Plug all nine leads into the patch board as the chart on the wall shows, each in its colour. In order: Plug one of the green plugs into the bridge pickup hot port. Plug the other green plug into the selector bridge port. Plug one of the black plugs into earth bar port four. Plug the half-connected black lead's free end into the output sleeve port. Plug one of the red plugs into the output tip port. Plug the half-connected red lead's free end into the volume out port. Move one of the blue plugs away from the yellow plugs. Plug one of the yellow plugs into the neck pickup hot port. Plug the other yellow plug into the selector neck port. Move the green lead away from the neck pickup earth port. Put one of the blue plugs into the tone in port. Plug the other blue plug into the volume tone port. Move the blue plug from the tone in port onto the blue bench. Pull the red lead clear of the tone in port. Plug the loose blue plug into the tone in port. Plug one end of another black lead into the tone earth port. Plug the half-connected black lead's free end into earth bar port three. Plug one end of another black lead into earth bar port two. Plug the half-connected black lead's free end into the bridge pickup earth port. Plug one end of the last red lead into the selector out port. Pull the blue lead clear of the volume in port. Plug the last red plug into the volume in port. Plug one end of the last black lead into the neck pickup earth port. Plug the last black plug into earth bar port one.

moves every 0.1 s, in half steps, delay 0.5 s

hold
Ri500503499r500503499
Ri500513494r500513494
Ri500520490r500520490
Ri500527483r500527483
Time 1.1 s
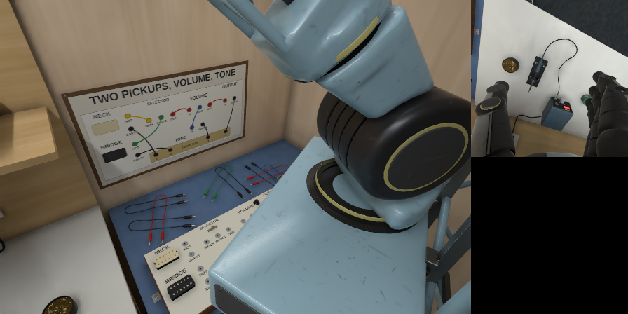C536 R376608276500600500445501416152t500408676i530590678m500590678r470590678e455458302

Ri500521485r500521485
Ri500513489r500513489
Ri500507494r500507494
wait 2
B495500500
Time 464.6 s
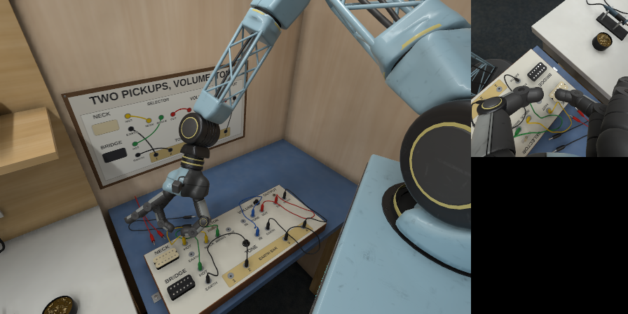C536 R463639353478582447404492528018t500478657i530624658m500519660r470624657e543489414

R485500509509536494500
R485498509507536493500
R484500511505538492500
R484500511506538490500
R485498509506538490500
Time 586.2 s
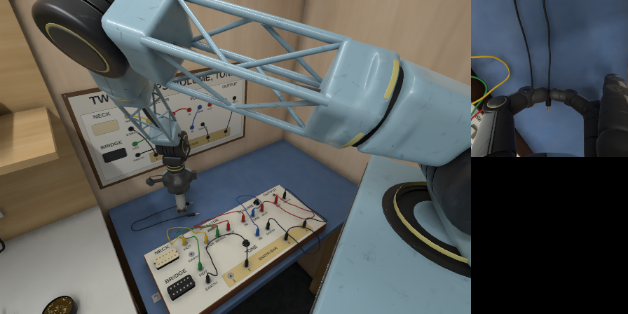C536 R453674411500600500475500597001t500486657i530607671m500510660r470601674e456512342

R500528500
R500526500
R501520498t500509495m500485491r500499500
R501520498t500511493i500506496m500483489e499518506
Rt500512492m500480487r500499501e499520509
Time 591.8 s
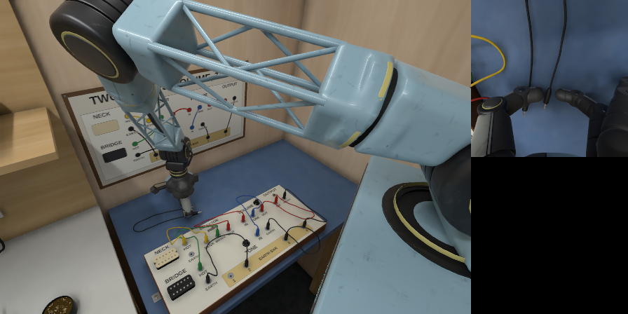C536 R454680412500600500456500590018t500478657i530625657m500520660r470625657e457516346

Rt500503501m500496501
Rm500496501
Rt500498501m500496501
R500508500t500505497i500498501m500490495r500498502
Rt500512493i500495504m500480488r500494505
Rt500518489i500493506m500474481r500492506
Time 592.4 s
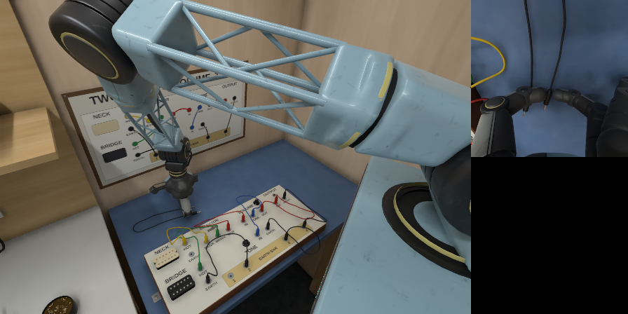C536 R454680412500600500456500590008t500483657i530625657m500514659r470625657e457516346

Rt500516492i500492506m500477485r500492506
Rt500513493i500492506m500480488r500492506
R501502498t500511495i500492506m500483491r500492506
R501498498i500492506m500484491r500492506
R501490498i500492506m500483490r500492506
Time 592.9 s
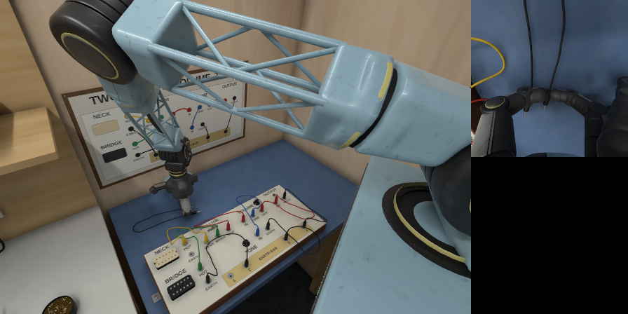C536 R454681412500600500456500590003t500484656i530622659m500511659r470623659e457516346

R501480498t500512494i500492505m500482489r500492505
R501470498t500512493i500494504m500481488r500493505e498484487
R500466500t500513493i500494503m500480487r500493504
R500478500t500510495i500492505m500484491r500492505
Rt500508496i500492505m500487493
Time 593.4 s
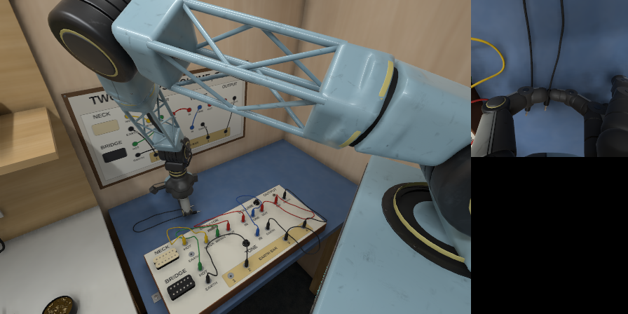C536 R454680412500600501456499590002t500485657i530615665m500510660r470615665e457515346

R500500500i500492504m500487492r500494503
Ri500496502
hold
Rt500508495i500498501r500497501
hold
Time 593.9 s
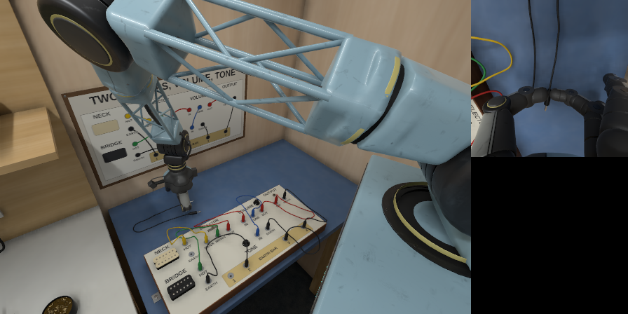C536 R454674412500600501456499590002t500486658i530604672m500511660r470604672e457511344

hold
hold
R500482500
R500462500
R500440500500498500500
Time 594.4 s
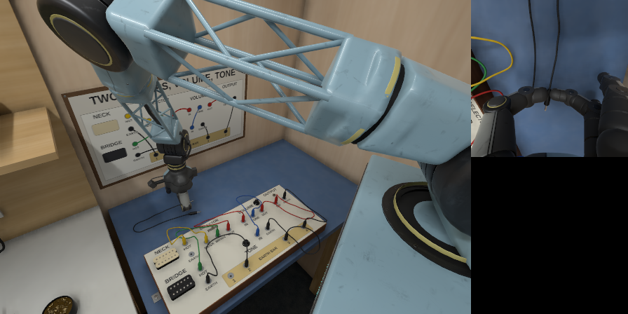C536 R454674412500600500456500590002t500486658i530597675m500510660r470597675e457511344

R503426499500496500500e509444475
R503408502500494500500t500509495i500499500m500485491r500499500e511434467
R506396499500492500500t500511494m500482489e517426466
R507390500500492500500t500513492m500480487e522420464
R510390499501490498500t500514491m500477484e525422464
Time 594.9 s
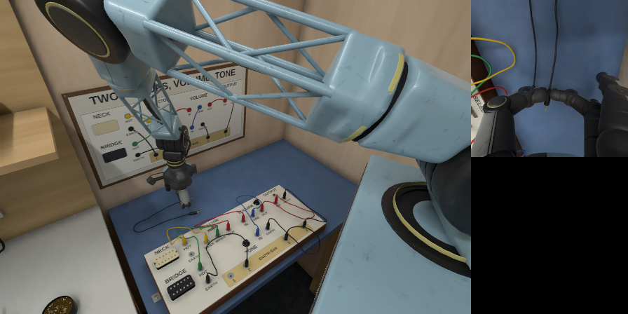C536 R454667412500600500456500590002t500486658i530596676m500510660r470595676e458505342

R512388500501490498500t500516490m500475482e529424464
R512388500500490500500t500517488m500472479e532426463
R513388498500490500500
R512390500501490498500
R512390500499490497500e537434464
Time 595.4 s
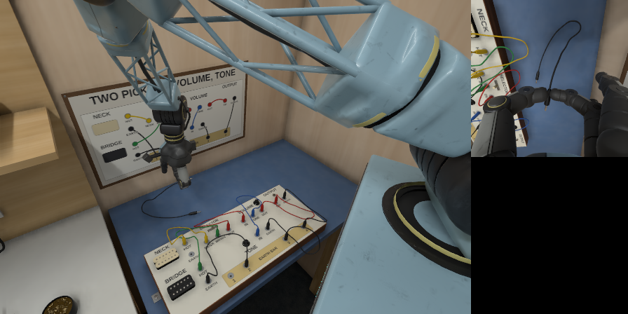C536 R455640412499600501450498587001t500486658i530595676m500511660r470594676e463485334

R512388500498490499500e538438465
R512388500500490500500e541438464
R513390501500490500500e546440465
R512390500501490498500e546444467
R512392500501490498500e548448469
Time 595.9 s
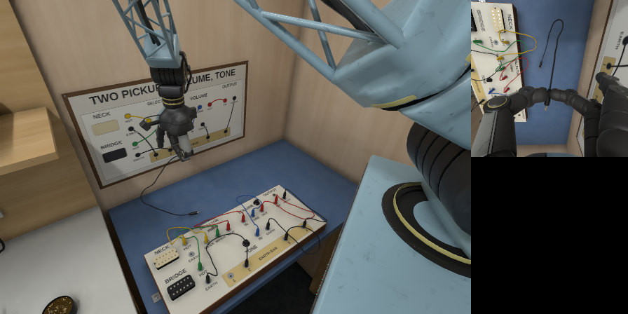C536 R458611411498600502442497582001t500486658i530595676m500511660r470594676e473465324

R509400501500490500500e545454474
R509414501500490500500
R506434501501490498500
R504452500501490498500
R503474499
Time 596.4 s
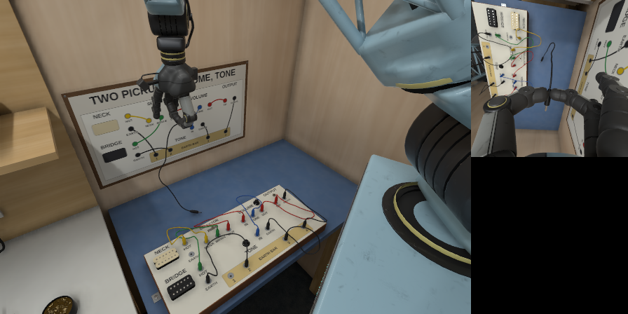C536 R462582411497600503435496576001t500486658i530595676m500511660r470594676e486449316

R502492501498498499500t500514491i500498501m500476484r500499501
R499500502t500511493i500494502m500481488r500495502
Rt500508496i500495502m500486492
Ri500499500r500499501
Rt500508495i500502499r500502499
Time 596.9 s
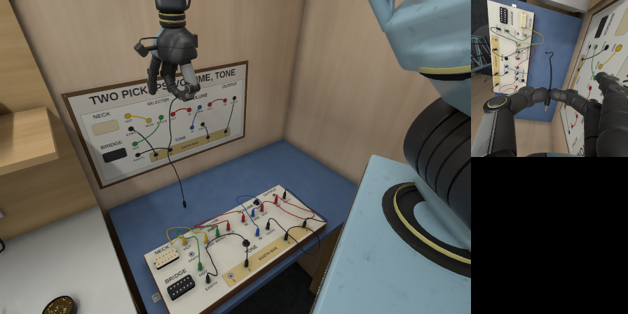C536 R463567411497600504429495571001t500486658i530595676m500511660r470594676e495441312

R502500501
R509500512500498500500i500503499r500502499
R520500529502494501500
R527500543502490501500
R531500545501490503500m500486491r500501500e505502534
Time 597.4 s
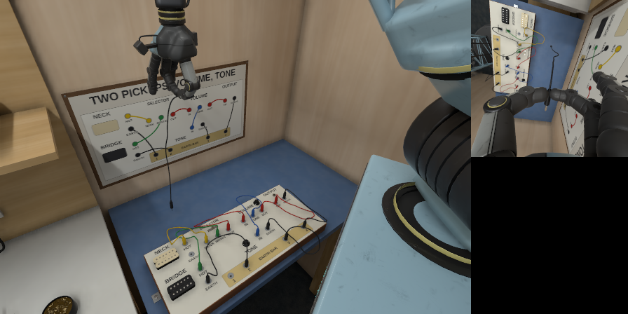C536 R463567411497600503429496571001t500486658i530591677m500510660r470592678e494442312

R529500544501490503500t500510494m500483489
R530500542502490501500t500512492m500480487
R536498555502490501500t500511493m500482488r500499500
R549498573502490501500
R549498573495490504500t500509494i500499500m500484490e511510570
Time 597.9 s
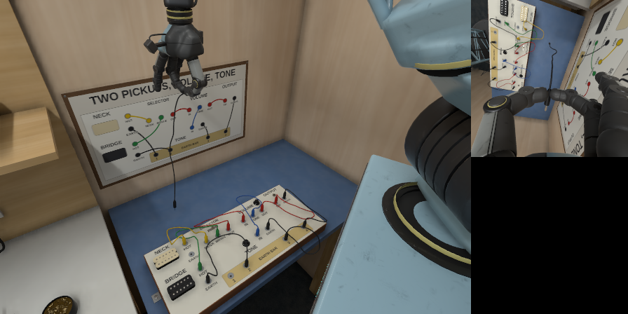C536 R467567418497600503426495567001t500486658i530594676m500511660r470594677e495441316

R541500559488490511500e518510577
R531500548484490514500t500511493i500501500m500482488r500501500
R533500546483488516500t500513492m500479486
R531514545482488514500t500514490m500476483
R531532545482490514500t500516489m500474481
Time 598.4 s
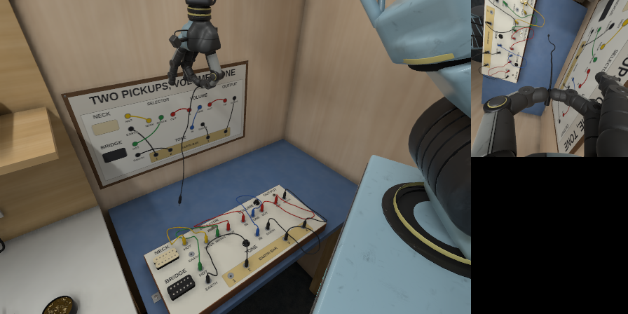C536 R478567434495600502420494559001t500486658i530594677m500510660r470593677e498443332

R520554532480490513500t500517488m500472479
R509570512480488513500m500473480e500552583
R499582490480488513500t500516489i500499500m500474481e494552570
R495588471480490513500t500517488m500472479e496548559
R492584453480490513500e498540546
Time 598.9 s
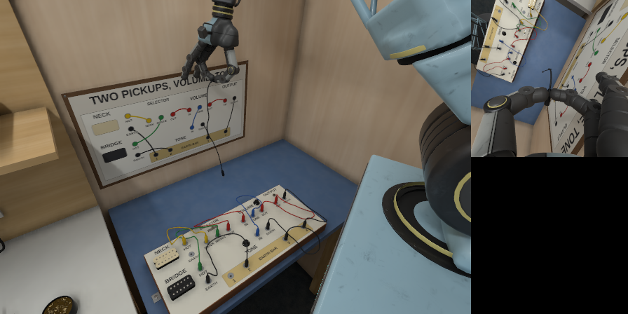C536 R486570446483598486415493552001t500486658i530595676m500511660r470594677e503448354

R489576434480488513500e496532533
R484566419481488512500i500501500e495524520
R483560407479488511500e490520513
R480554403479488511500e489520510
R480554403479488511500e486524510
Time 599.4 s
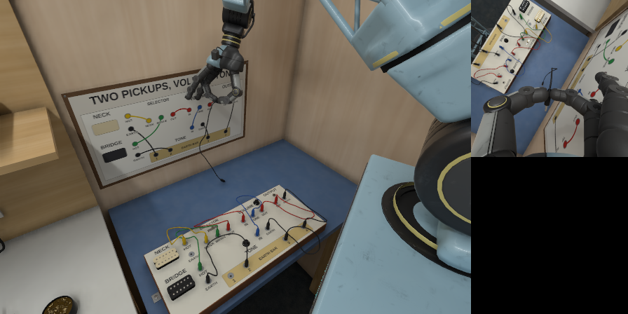C536 R486588443476591468411492545001t500486658i530594677m500511660r470594677e503459369

R481556401478488510500e484530514
R481556401479488508500e482534514
R480556403479488508500e479538515
R480556403479488508500e478544517
R480556400476488509500e475550517
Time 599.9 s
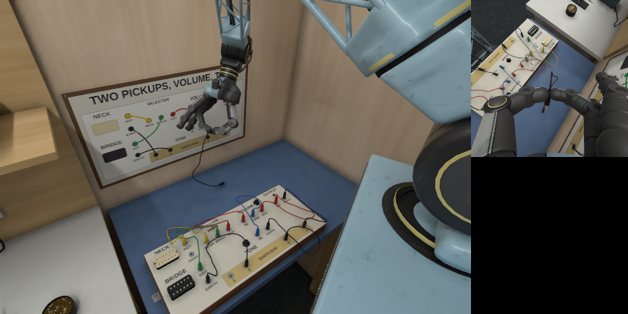C536 R481606418471580447407490535001t500486658i530595676m500511660r470594677e500467375

R479556402477488507500e473554516
R480558403477488507500e472560515
R481560406479488508500e469568516
R483568410479488508500t500515490i500499500m500474481e468576518
R483572414480490506500t500514491m500477484r500499500e468586518
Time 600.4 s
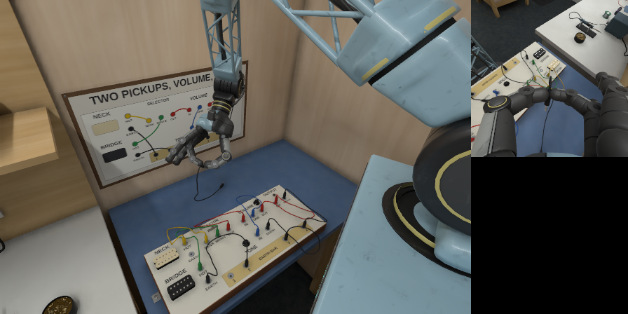C536 R476620392473566430404489527001t500486658i530595677m500511660r470594677e494477378

R483578421483492504500t500512493i500498501m500480487r500498501
R483582426489494503500t500509495m500484490
R488580436494496501500i500499500
R491574450t500511493i500501499m500481487r500501499e476562497
R493560465t500513492m500479485e480552495
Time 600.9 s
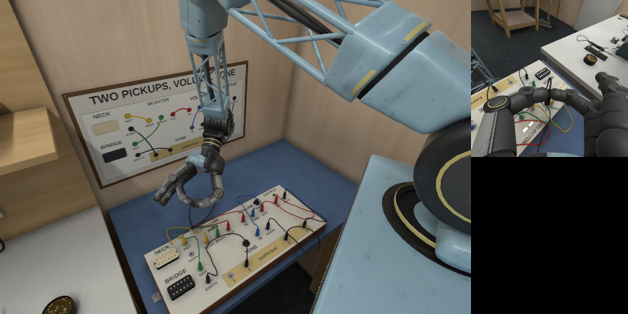C536 R472637367478549416402488518001t500486658i530594677m500511660r470594677e486495382

R496546476t500514491m500476483
R498528487t500515490m500475482
Rt500515491m500477484
Rt500511493i500497501m500481488r500498501
Rt500509495i500498501m500485491
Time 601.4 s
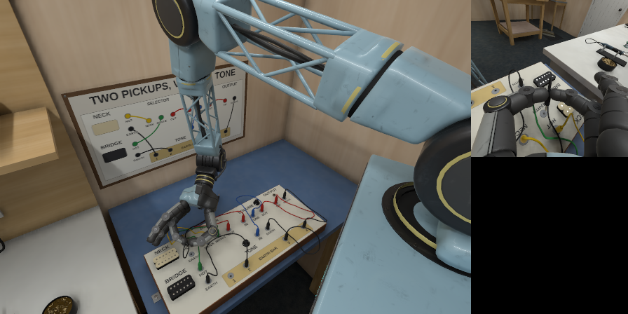C536 R469655353481543412402488515001t500486658i530593677m500511660r470593677e480511383

R500500500i500499501r500499501
Ri500501500r500501500
hold
hold
hold
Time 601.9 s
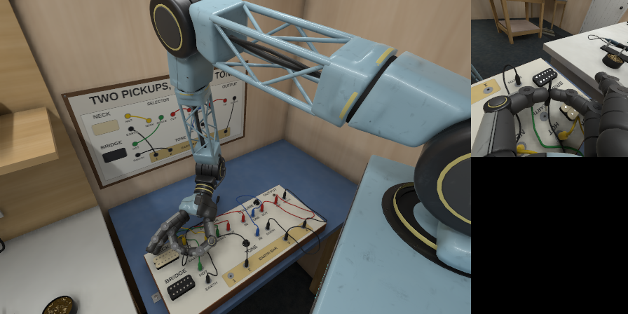C536 R468660350481544412402488516001t500486658i530592677m500511660r470592677e479517383

hold
hold
Ri500502499r500501499
hold
hold
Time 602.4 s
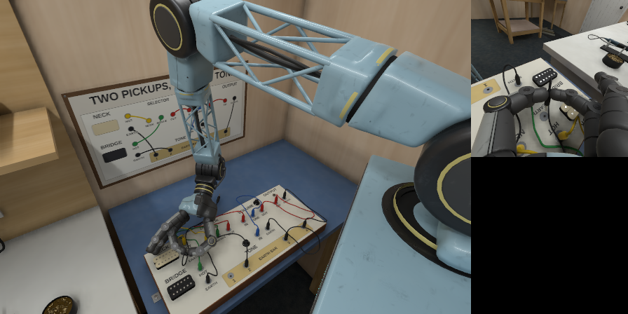C536 R468660350480544412402488516001t500486658i530593677m500511660r470593677e479517383

hold
hold
hold
R501508506
R503518511
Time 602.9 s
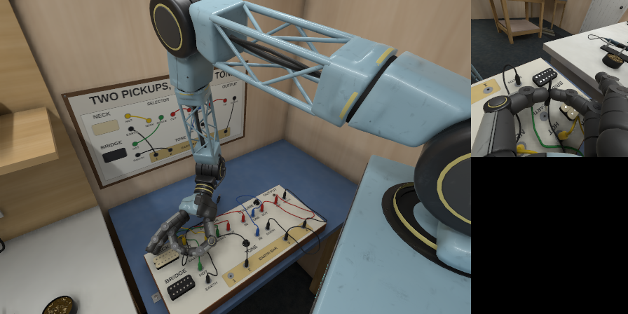C536 R468660350480544412402488516001t500486658i530594676m500511660r470594676e479517383

R502520508
R499514502
R498510499
R500508500
hold
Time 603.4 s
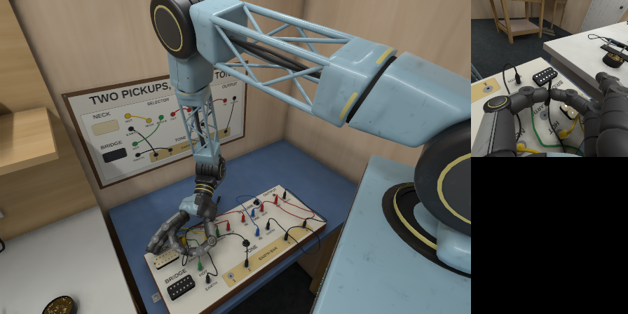C536 R468661351481544412402488516001t500486658i530595676m500511660r470594676e479519384

Rt500511494m500482489
Rt500512493m500480487
Rt500514491m500477485
R501502503t500517489m500473481
R502498508t500518488m500471479
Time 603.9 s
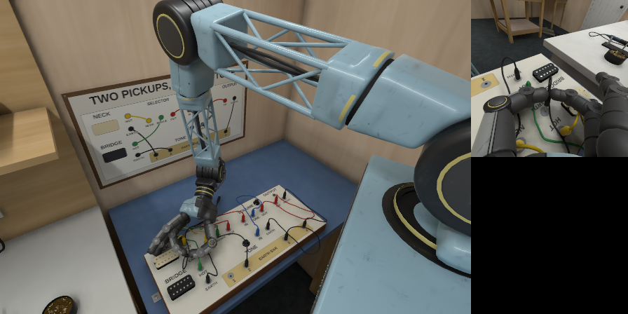C536 R468664352481544412402488516001t500486658i530595676m500511660r470594676e479521385

R503494514
R503494521503502499500t500519487m500470478
R506494525510502499500e496478491
R506496528518502497500e493466484
R504500524522502495500e492458479
R502504520521502497500e492462479
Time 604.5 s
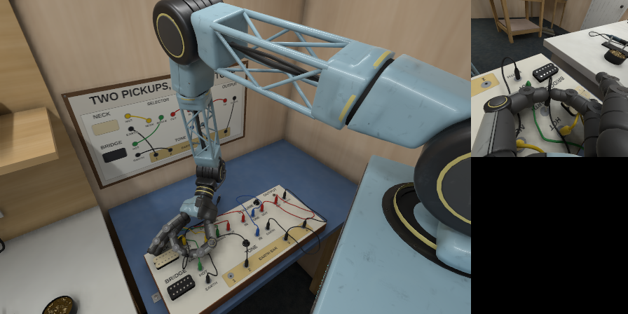C536 R468663352480544412402488516001t500486658i530595676m500511661r470594676e479520385

R502508513518502497500e493472481
R500508507513502498500
R500506507
hold
hold
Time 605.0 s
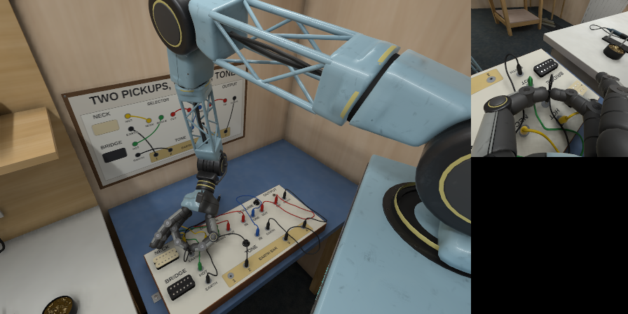C536 R469662356480554418402488516002t500486659i530595676m500511661r470594676e478512381

hold
R499504509
R499508509
R499512506
R499518506503500502500
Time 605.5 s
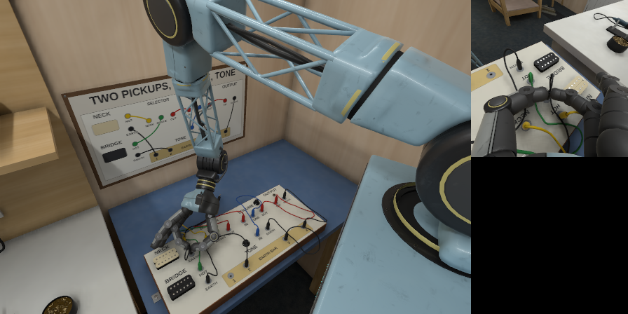C536 R469663357480559422402488516002t500485660i530595676m500511662r470594676e478511380

R499524509
R499528509
hold
hold
R497516505
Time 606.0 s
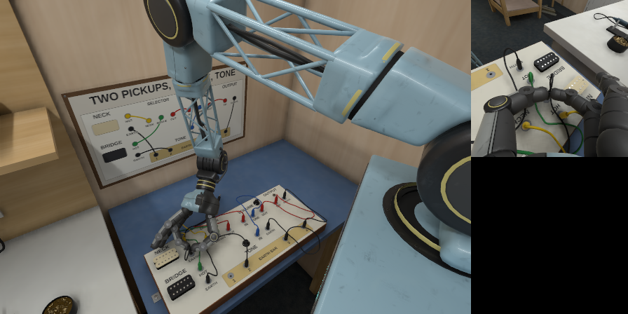C536 R469663357480559422402488516002t500485659i530595676m500511661r470594676e478511380

R497512505t500514490i500508496m500478484r500508497
R499510506t500502495i500520489m500494493r500515493
R499508506t500494498i500519489m500507498r500525485
R500504504t500493499i500519487m500509500r500521485
R501496503t500493500i500514489m500510501r500514489
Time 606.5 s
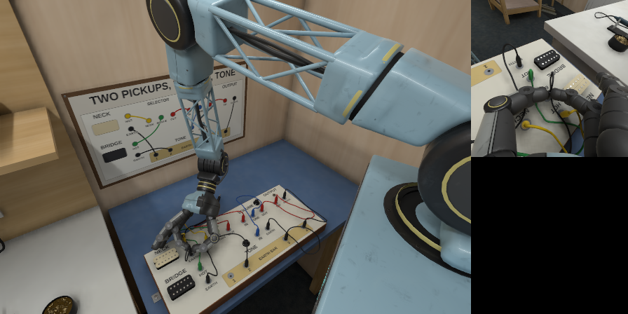C536 R470665357479559422402487516002t500485659i530595676m500511661r470595676e478513381

R503486507t500494500m500508501r500505496
R504474517503500499500t500496500r500505496e501478494
R509456534508502498500r500502498e504450486
R512440550515502495500t500501500
R513436562524502491500m500499500r500502498
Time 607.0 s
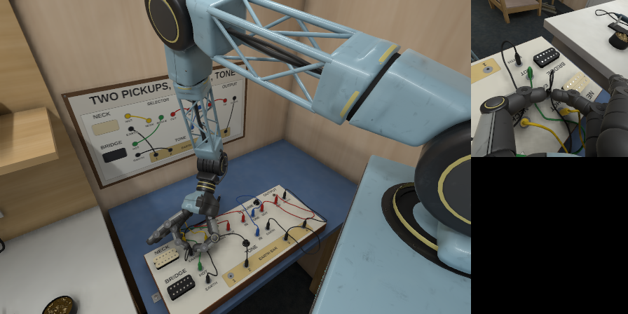C536 R469666358480560423402487516011t500481657i530615664m500515659r470619662e478513381

R514444572531502489500t500502501m500498500
R513462581535502489500m500497500e498434454
R514480591536502487500e493456458
R516492599536502487500t500501500m500498500e491472466
R516498602538502488500e491480473
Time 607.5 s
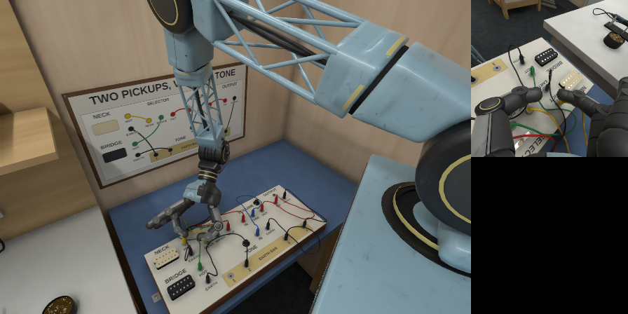C536 R471655366480566428402488516024t500476657i530625657m500523660r470622659e480498377

R516500602538502488500e490486475
R518502600538502488500e487494475
R516508599538502488500e481504474
R515518597538500488500e478514479
R514530584538500488500e476524482
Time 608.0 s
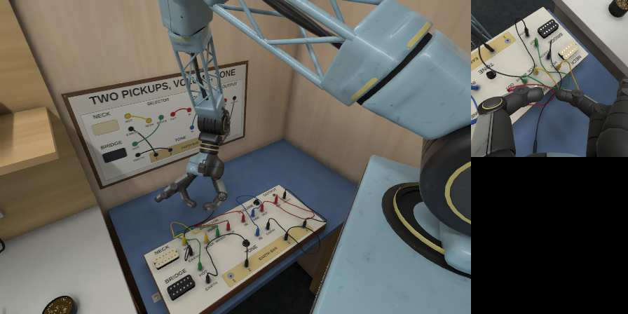C536 R475649390486587452402493516019t500478658i530625657m500520660r470623659e479486368

R511536570535500489500e474528481
R509532550527500491500
R505524534520500494500
R503512518
R501506506506498499500
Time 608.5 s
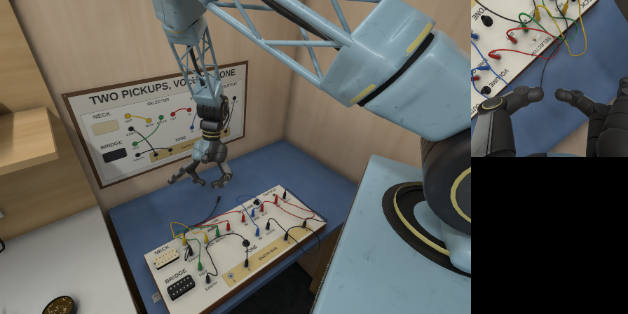C536 R480651416495598482401497516018t500478658i530625657m500520660r470623659e475488363

hold
hold
R507518488
R515538479500502500500
R519556477e501530522
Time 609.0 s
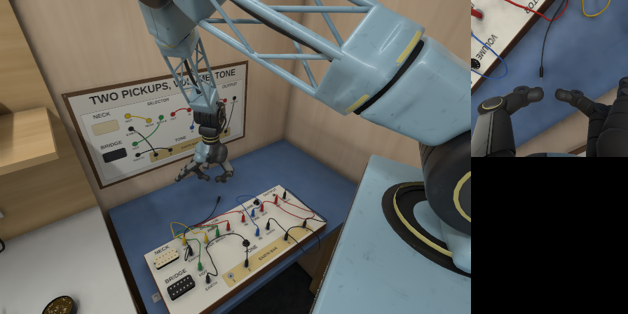C536 R481657427500600499401500516018t500478658i530625657m500520660r470623659e472493362

R514562481
R512570484
R510570487500502500500
R505556492e501540524
R502536497e499528513
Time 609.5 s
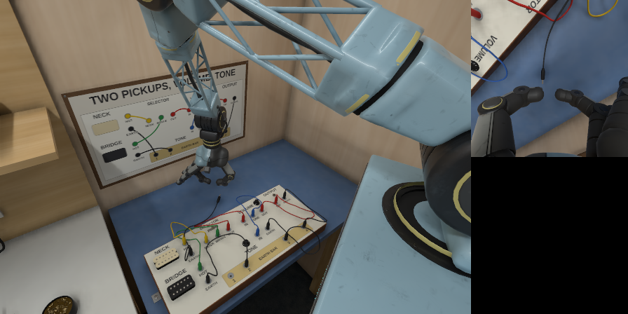C536 R483662424500600500401500516018t500478658i530625657m500520660r470623659e472496365

R499520497
R500514500
hold
hold
Rm500499501r500502498
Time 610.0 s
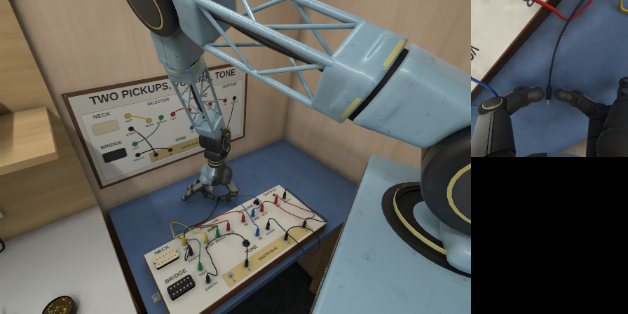C536 R486678421501600500401501517018t500478658i530625657m500520660r470623659e472506371

Rt500504501m500496501
hold
Rt500504500m500495500
R500506500t500504500m500495500
Rm500495500
Rt500503501m500496501
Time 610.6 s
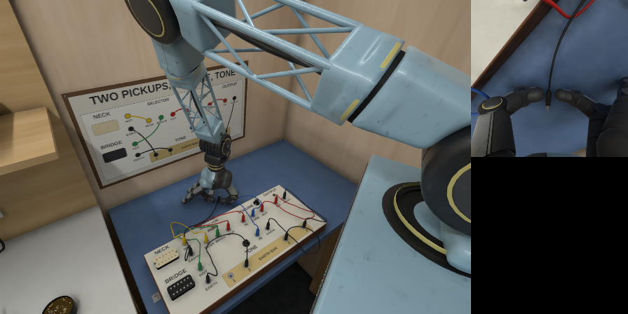C536 R486680421500600500401500517016t500479658i530625657m500518660r470622659e472507372

Rt500502499i500499501m500495498r500502498
Rt500509495i500494505m500485491r500499501
Rt500516490i500493506m500475483r500496504
Rt500514492i500492506m500478486r500493506
Rt500511494i500492506m500482489r500492506
Ri500492506m500483490
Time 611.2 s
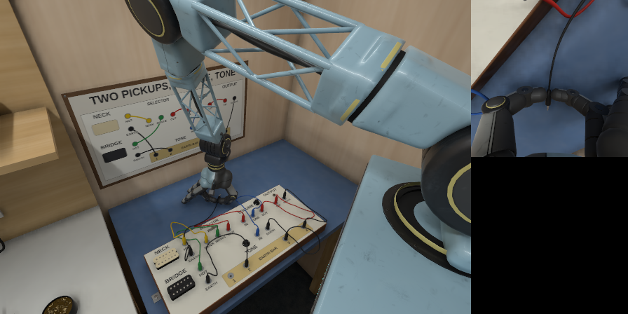C536 R486680421500600500401500517005t500484658i530625657m500512660r470622660e472507372

R502506501i500492506m500482489r500493505
R503508499t500512494i500492506m500481489r500492506
hold
Ri500492506m500480487r500492506
Rt500513493m500479487
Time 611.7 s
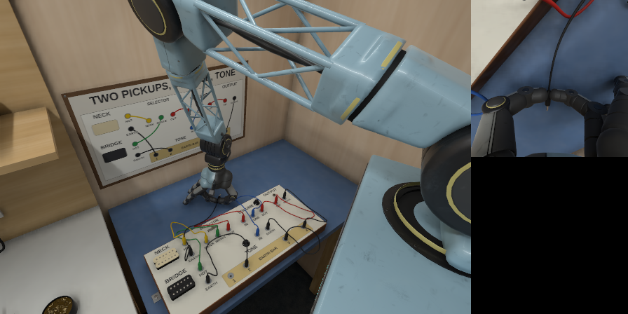C536 R486680421499600500401499517002t500485656i530618662m500510659r470618663e474507373

Rt500514493i500492505m500478486
hold
R503508499t500515492i500492505m500477485
R503506499t500515491i500492505m500476483
R503500499
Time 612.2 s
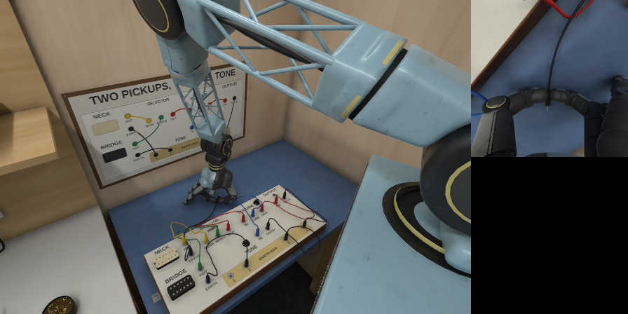C536 R485680421498600501401498517002t500485656i530616664m500510659r470616664e475506374

R504492498t500516490i500492505m500474482r500493505
R504482498i500492505
R503472499t500517490i500492505m500473481r500495503
R500468500t500514492i500492505m500477485r500496502
R501478498t500511494i500492504m500482489r500494503
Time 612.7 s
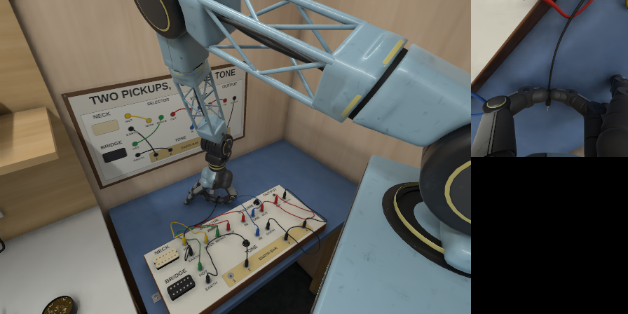C536 R485680421498600501401498517001t500486657i530614665m500510660r470615665e475506374

Rt500507496i500491504m500486492r500493504
Ri500492504r500493504
Rt500508495i500495502
R500498500500498500500
R501488494497494501500e499492494
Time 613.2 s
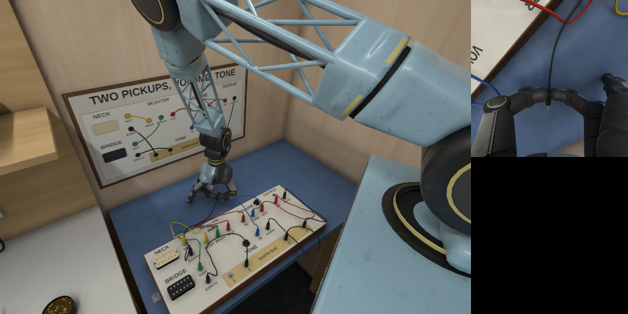C536 R486674421500600500401500517001t500486658i530601673m500510660r470605672e473501370

R503476488493488500500i500501500e501482491
R507456478487478502500e506468490
R509440470483472501500t500510494i500502500m500484490
R512428462478468501500t500512493m500481488
R512426454475466499500t500513491m500478485
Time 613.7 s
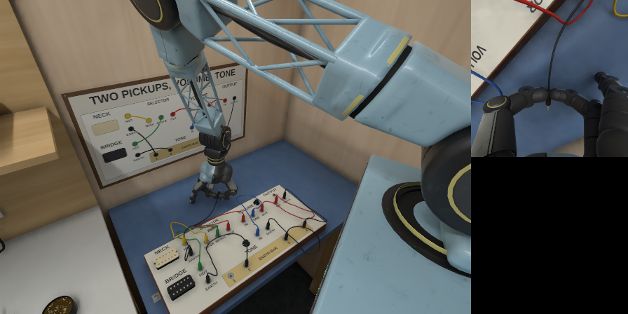C536 R486673420500600499401500515001t500485658i530593677m500510660r470598675e473501369

R513424449476466497500t500515490m500476483e504454467
R514424447475468494500t500517489m500474481e498458461
R512424446476468492500t500517488m500473479e498460458
R514424447476466492500e498462458
R512426446476466490500e497466456
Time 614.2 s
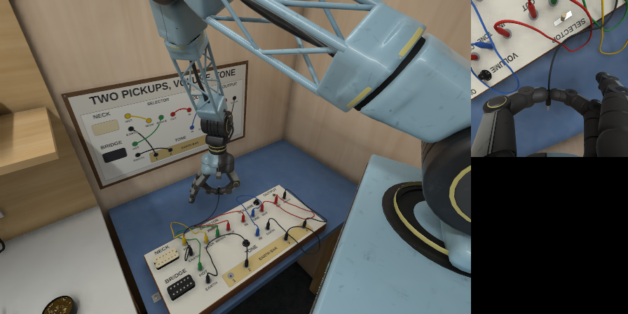C536 R488658411501599484400500490001t500486658i530595676m500510660r470598675e476489366

R512424446477466488500e498466454
R509424447477466488500e496468450
R509424447478466486500e494470449
R512428446479466485500e495474447
R511434445480466483500e493478446
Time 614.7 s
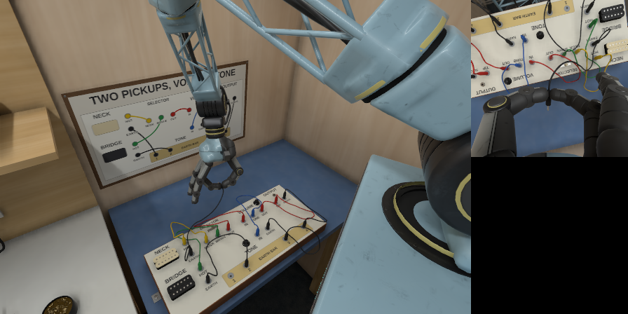C536 R492638397514594468408500461001t500486658i530595677m500510660r470598675e476477355

R511450445480468483500e487490449
R512468444481466481500
R512492444484466481500
R510512443484466481500
R512530444485466479500
